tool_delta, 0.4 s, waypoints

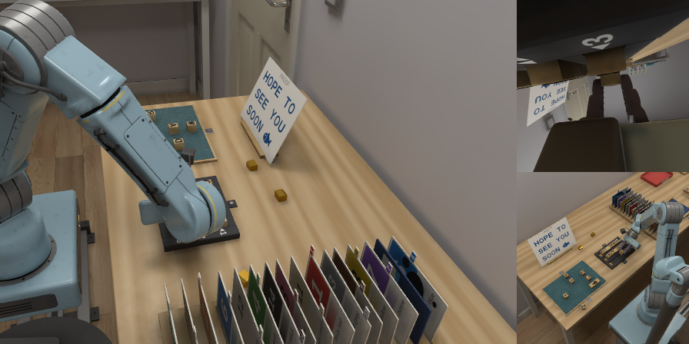R -129 593 721, -26 56 78, -95 1 -32, 23. Camera 632, 3 58 82, 100 -5 0

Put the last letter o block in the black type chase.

R515500509500500500494
